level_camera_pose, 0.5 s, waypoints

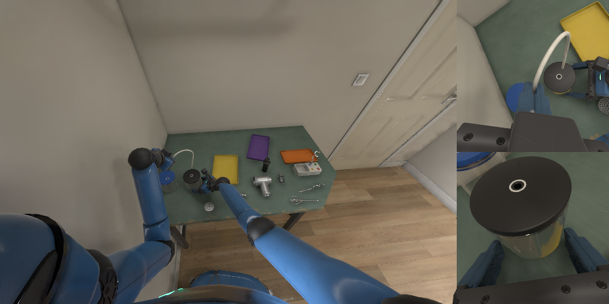R -179 809 494, -68 63 37, 49 1 87, 89. L -269 549 468, 5 77 64, 79 36 -49, 4. Base. Camera 843, 0 73 69, 100 0 0
R455702373432563537549501587089 L433637367505577564579536451004 B500500500

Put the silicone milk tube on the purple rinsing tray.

R461698371432563537549501587094 L418641380495587549580533450000
